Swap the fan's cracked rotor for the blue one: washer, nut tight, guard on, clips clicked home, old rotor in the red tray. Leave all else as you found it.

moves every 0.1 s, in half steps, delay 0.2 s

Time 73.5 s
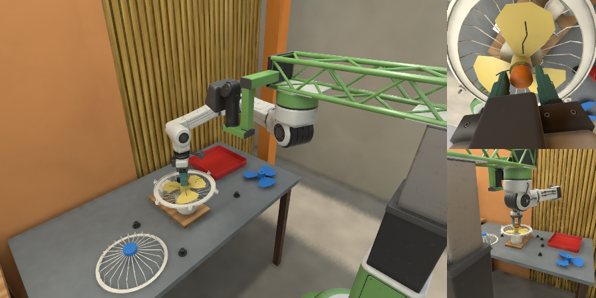C529 R454674491500600500512500599046e517597542

R500500500500610500500
R500500500500610500500
R501500499500610500500
R501500499500610500500e501508501
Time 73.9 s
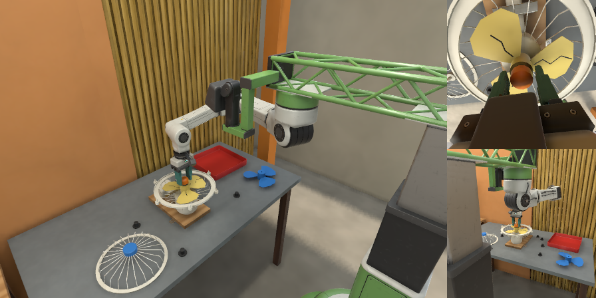C529 R454674491500600500580500560046e517597542

R500500500500608500500
R500498500500608500500
R500498500500610500500
R500500500500610500500e504510501
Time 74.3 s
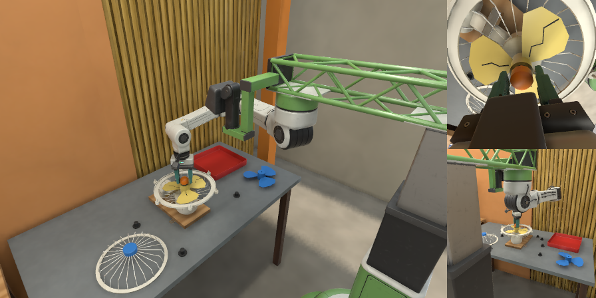C529 R454674491500600500599500485046e517598542

R500500500500610500500
R500500500500610500500
R501504499500610500500
R500500500500610500500
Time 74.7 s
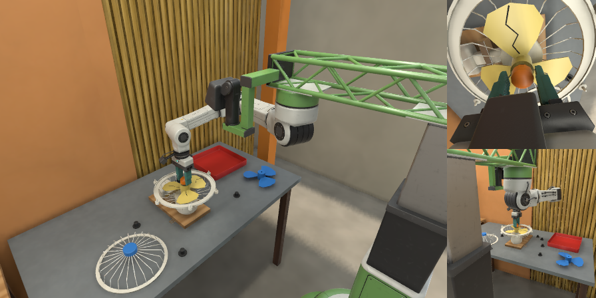C529 R454675491500600500557500418046e517600542

R500500500500610500500
R500500500500610500500
R501498499500608500500
R500498500500608500500
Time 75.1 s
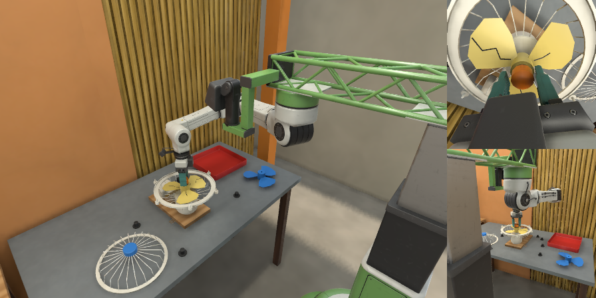C529 R454675491500600500480500402046e517601542

R500500500500610500500
R500500500500610500500
R500500500501610499500
R500500500501610499500e500512500
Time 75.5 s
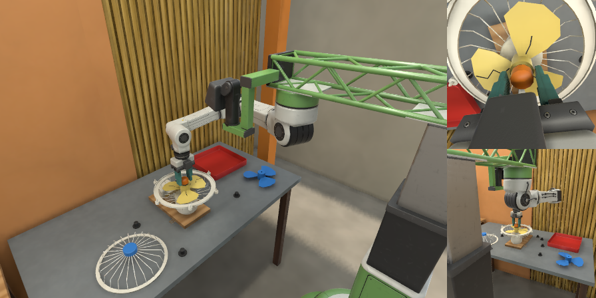C529 R454675491500600500416499446046e518603542

R501500499500606500500
R501500499500572500500
R500498500500532500500
hold
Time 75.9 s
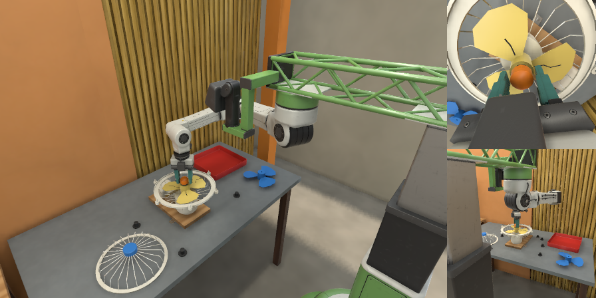C529 R454675491500600500401500513046e518605542

R500498500500500500460
R500498500500498500460
R500500500500498500460
hold
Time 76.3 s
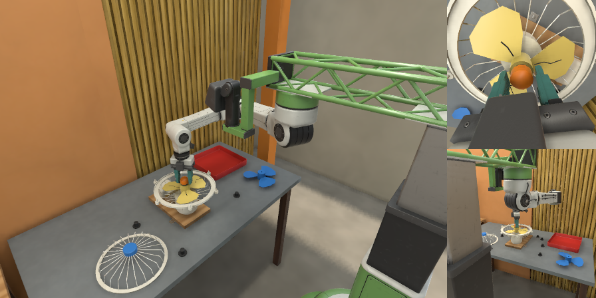C529 R454675491500600500401500517046e518605542

hold
R501498499500500500460
R500498500500498500500
R500498500500464500500
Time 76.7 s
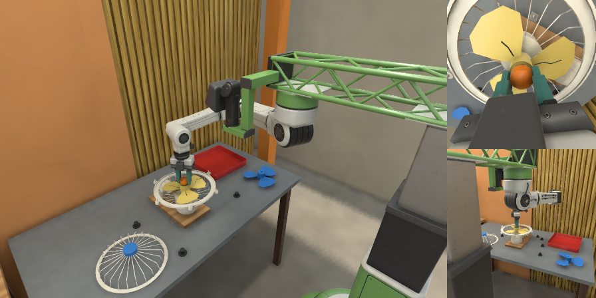C529 R454675491500600500401500516037e518605542

R500498500500422500500
R500496500500398500500
R500496500500392500500
R501496499500390500500
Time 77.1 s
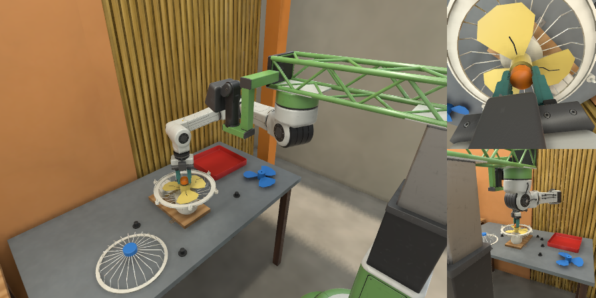C529 R454675491500600500405500470036e518603542

R501494499500390500500
R501494499500390500500
R503494500500390500500
R503494500500390500500
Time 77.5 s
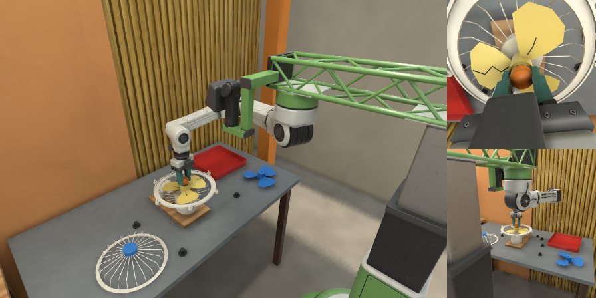C529 R454675491500600500456500410036e517601542

R503494500500390500500e500496500
R501494501500390500500
R501494501500390500500
R501494501500390500500
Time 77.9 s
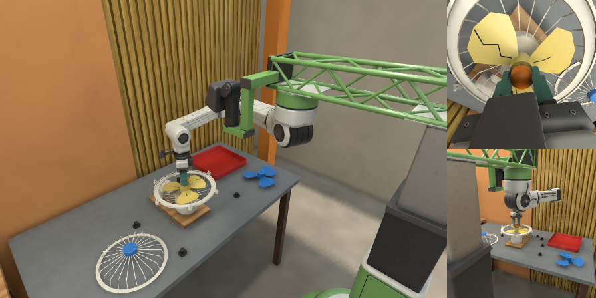C529 R454675491500600500534500406036e517600542

R501494501500390500500
R501494501500390500500
R501494501500390500500
R500494503500390500500
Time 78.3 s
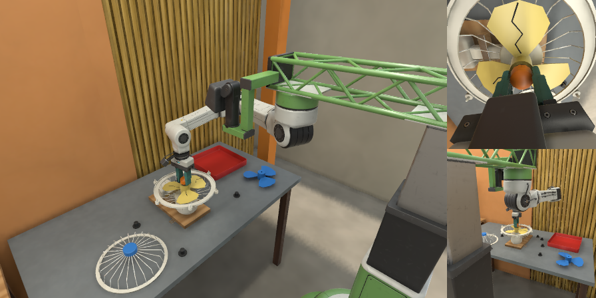C529 R454675490500600500592500460036e517599542

R500494503500390500500
R500494503500392500500
R500494503500392500500
R500494503500390500500
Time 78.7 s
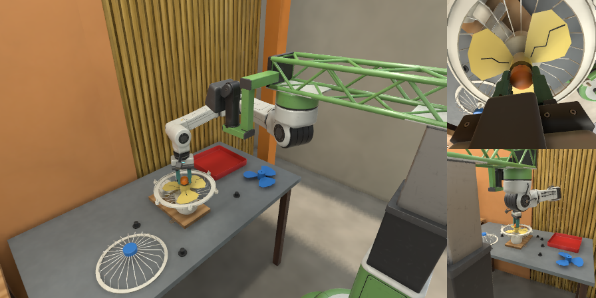C529 R454675490500600500592500538036e516598542

R500494503500390500500
R500494503500390500500
R499494501500390500500
R499494501500390500500
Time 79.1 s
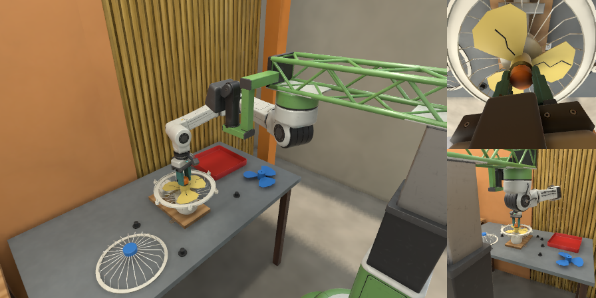C529 R454675491500600500536500593036e516597542

R499494501500394500500
R499494501500428500500
R499494501500470500500
hold
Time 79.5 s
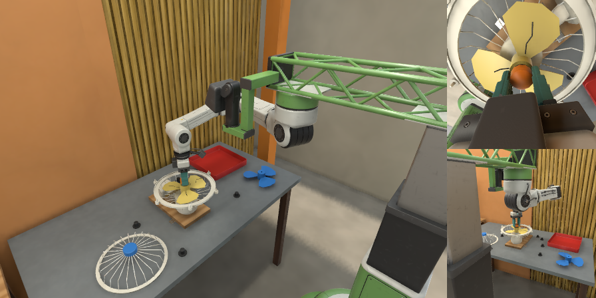C529 R454675491500600500468500595036e516596542

hold
R500500500500500500500
hold
hold
hold
R500500500500500500510
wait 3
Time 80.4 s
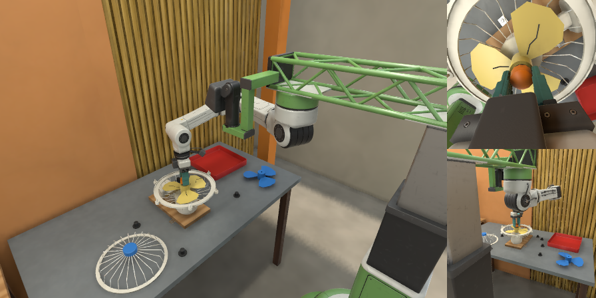C529 R454675491500600500464500593036e516596542

hold
hold
hold
R500496500500528500500
R500494500500572500500
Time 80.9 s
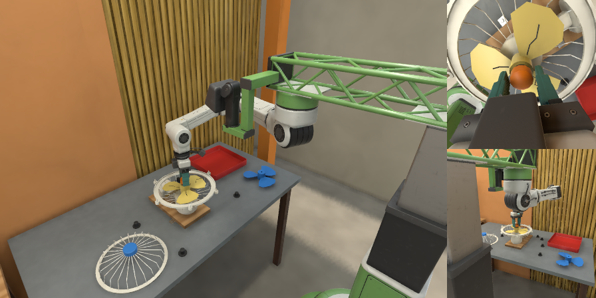C529 R454675491500600500464500593046e516597542

R499496501500600500500
R500498500500608500500
R500500500500610500500
R500500500500610500500
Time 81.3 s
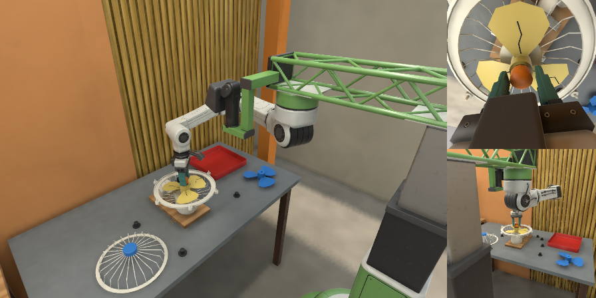C529 R454674491500600500527500596046e516596542

R500500500500610500500
R501500499500610500500
R501500499500610500500
R500500500500610500500
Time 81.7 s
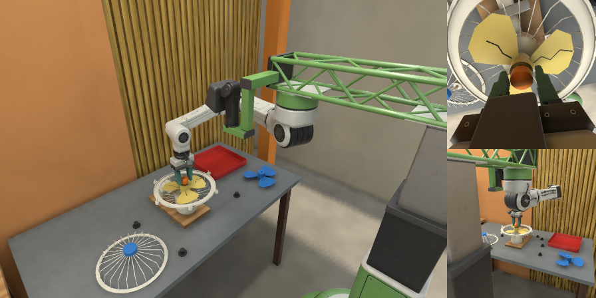C529 R454674491500600500588500547046e516596542

R500500500500610500500e501508501
R500500500500608500500
R500500500500608500500
R500498500500610500500
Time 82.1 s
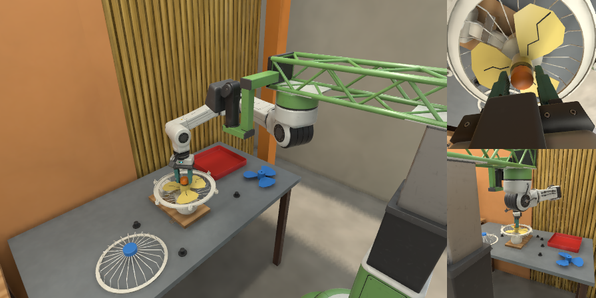C529 R454674491500600500595500469046e516597542

R500498500500610500500
R500500500500610500500
R500500500500610500500
R501500499500610500500
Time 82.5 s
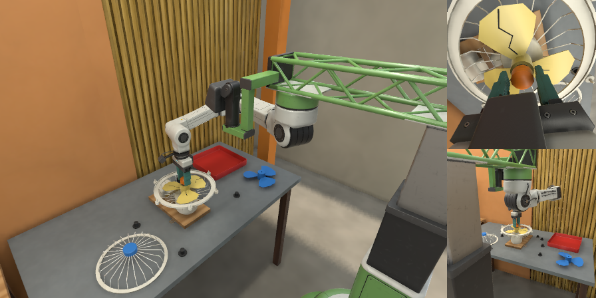C529 R454674491500600500543500410046e517598542

R501500499500610500500e501506501
R500500500500610500500
R501498501500610500500
R500498500500608500500
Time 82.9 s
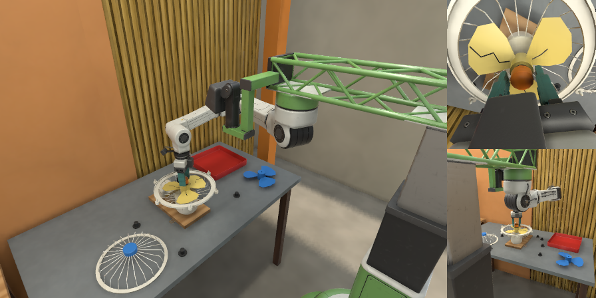C529 R454675491500600500465500406046e517599542

R500500500500608500500
R500500500500610500500
R500500500500610500500
R500500500500610500500e501514499
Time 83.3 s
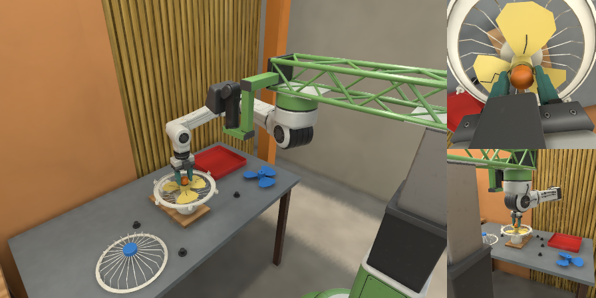C529 R454675491500600500408500460046e517598542

R500500500500582500500
R500500500500538500500
hold
R501498499500500500460
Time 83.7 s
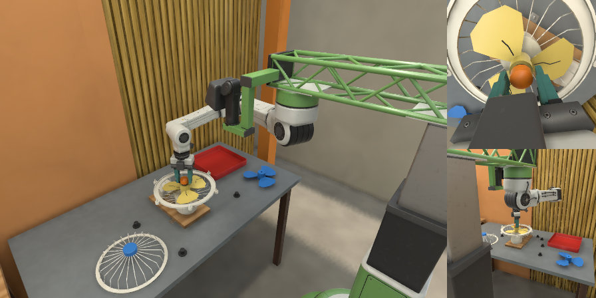C529 R454675491499600500401499516046e517600542

R501498499500500500460
R500500500500500500460
hold
hold
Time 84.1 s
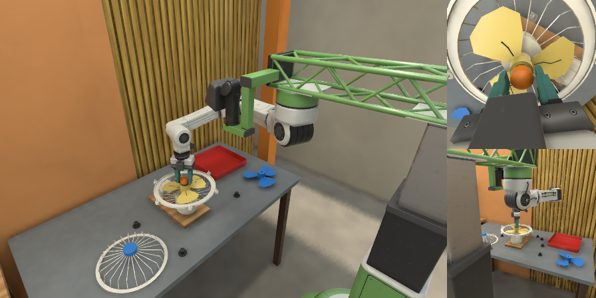C529 R454675491500600500401500517046e517600542

R500498500500500500462
hold
R500498500500472500500
R500498500500428500500
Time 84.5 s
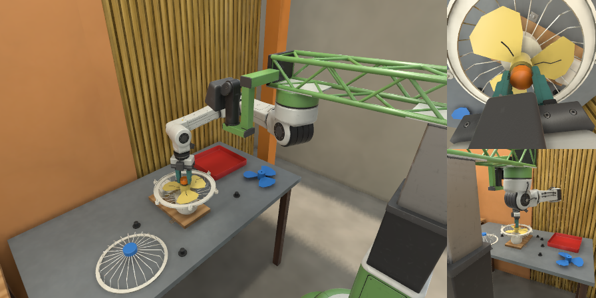C529 R454675491500600500401500517036e517600542

R500496500500400500500
R500496500500392500500
R500496500500390500500
R500494500500390500500
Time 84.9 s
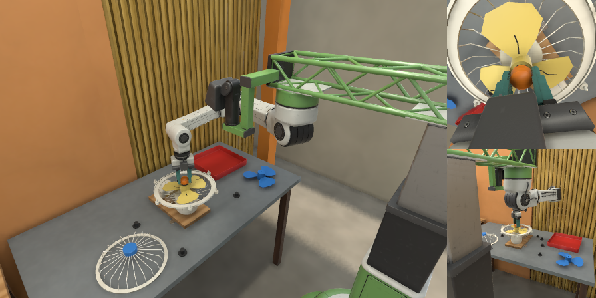C529 R454675491500600500411500455036e517599542

R500494500500390500500
R501494501500390500500e500500500
R501494501500390500500
R501494501500390500500
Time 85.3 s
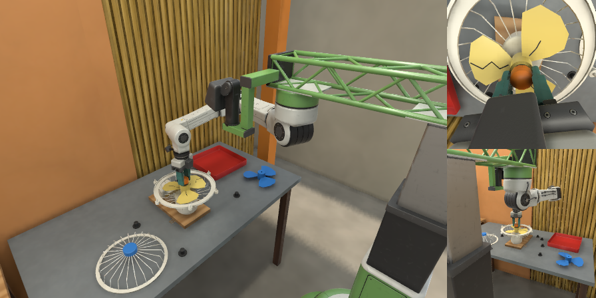C529 R454675491500600500471500404036e517598542

R501494501500390500500
R501494501500390500500
R501494501500392500500
R501494501500392500500
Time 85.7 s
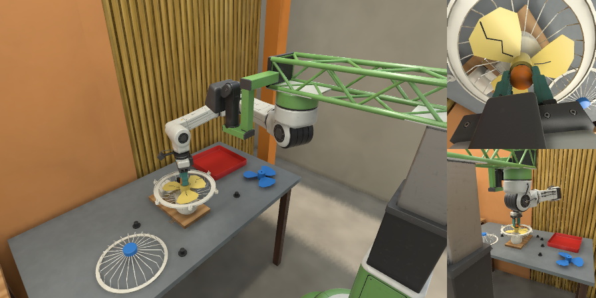C529 R454675491500600500549500413036e516598542

R501494501500390500500
R501494501500390500500
R500494503500390500500
R500494503500390500500
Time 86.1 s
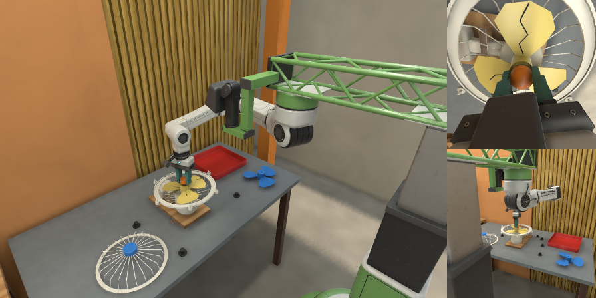C529 R454675490500600500597500475036e516597542

R500494503499390501500
R500494503499390501500
R500494503500390500500
R500494503500390500500
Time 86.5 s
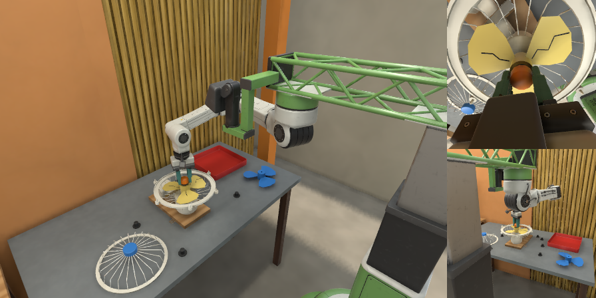C529 R454675490500600500585500553036e516597542

R500494503499390501500
R500494503500390500500
R499494501500392500500
R499494501500392500500
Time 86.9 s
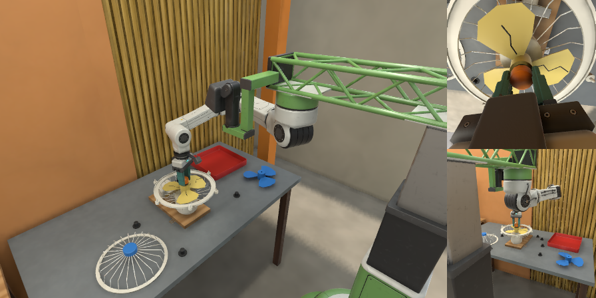C529 R454674491500600500521500598036e516596542

R499494501500418500500
R499494501500460500500
hold
hold
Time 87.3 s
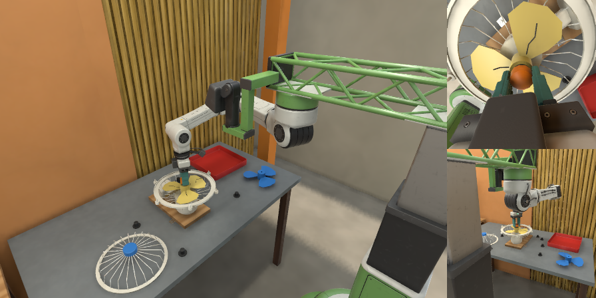C529 R454674491500600500465500594036e516596542

R500500500500500500500
hold
hold
hold
hold
R500500500500500500510
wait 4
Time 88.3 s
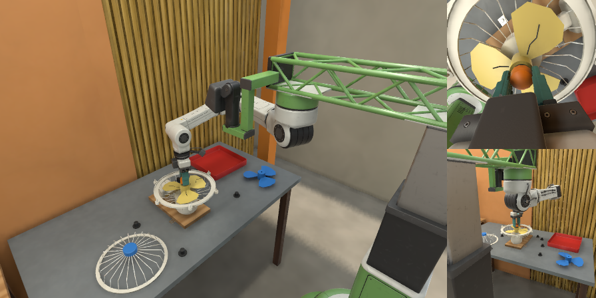C529 R454674491500600500464500593036e516596542

hold
R500498500500522500500
R500496500500562500500
R500494500500594500500
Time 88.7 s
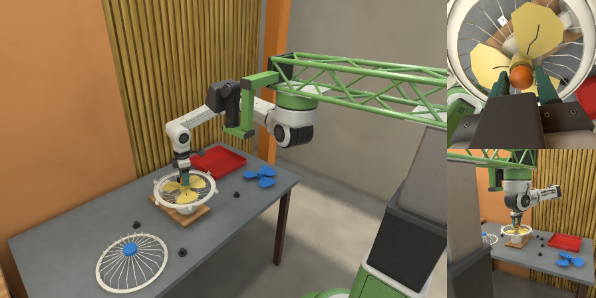C529 R454675491500600500470500595046e516596542

R500496500500606500500
R500498500500606500500
R500500500500606500500
R500500500500608500500
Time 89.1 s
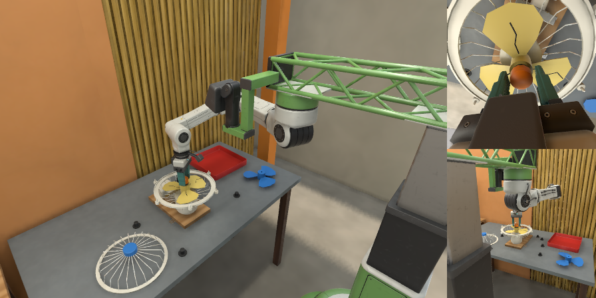C529 R454674491500600500540500591046e516595542

R500500500500608500500
R500500500500606500500
R501500499500606500500
R501500499500606500500
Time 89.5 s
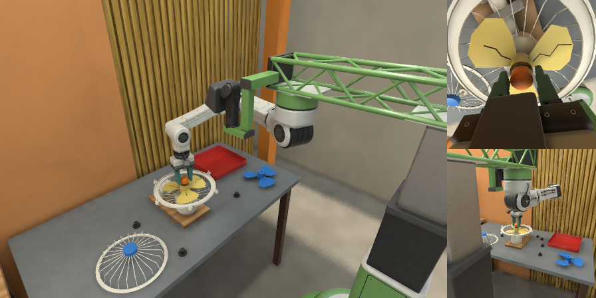C529 R454674491501600500593499536046e516595542

R500500500500606500500e501508501
R500500500500608500500
R500500500500608500500
R500500500500606500500
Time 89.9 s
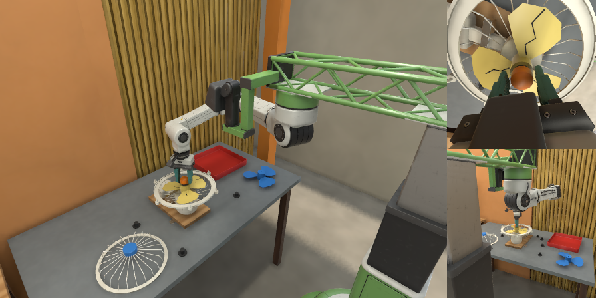C529 R454674491500600500591499459046e516596542

R500498500501606501500
R501500499501606501500
R501500499500608500500
R500500500499608499500
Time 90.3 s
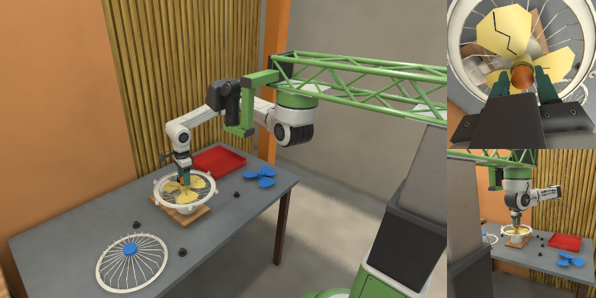C529 R454674491500600500536500407046e516596542

R500498500500606500500
R500500500500606500500
R500500500500606500500
R500500500500608500500
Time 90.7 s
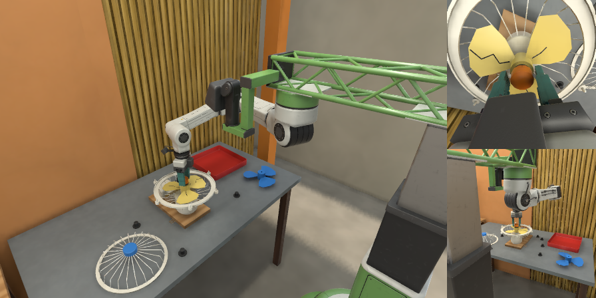C529 R454674491500600500460500409046e517597542

R500500500500608500500
R500500500500588500500
R500500500500546500500
hold
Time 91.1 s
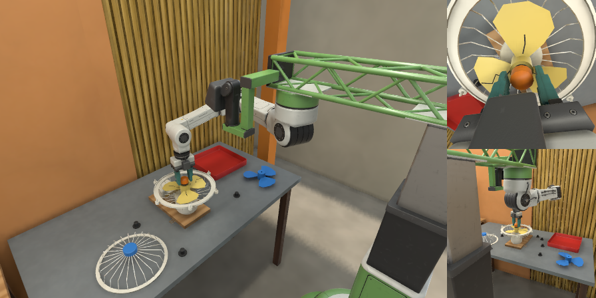C529 R454675491500600500409500460046e517597542

hold
R500498500500500500460
R501498501500500500460
R501498501500500500460
hold
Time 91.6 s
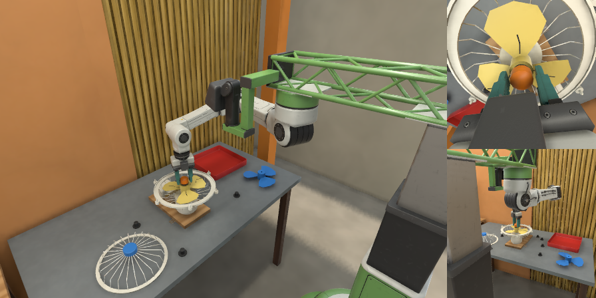C529 R454674491500600500406499465046e517597542

R501500499500500500461
R501500499
R501500499501478499500
R501498499500436500500
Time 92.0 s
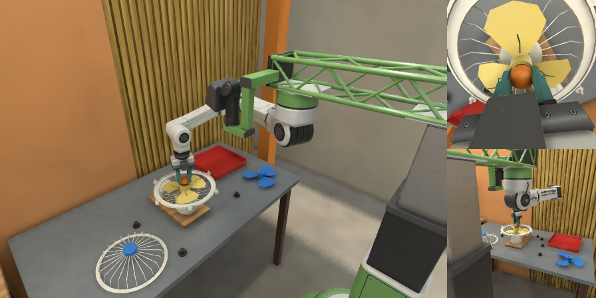C529 R454674491499600500406499465036e517597542

R501498499500402500500
R501498499501390499500
R501496499500388500500
R503496500500386500500
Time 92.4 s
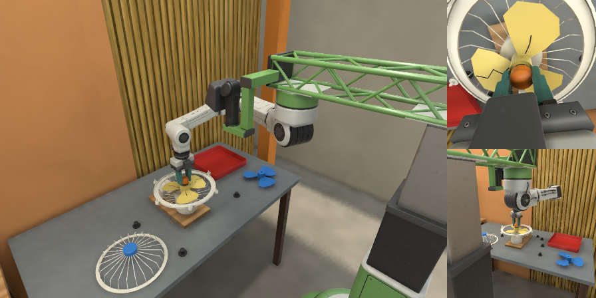C529 R454674491500600500443500418036e516596542

R503496500500386500500
R503496500500386500500e500506500
R503496500500386500500
R501496501500388500500
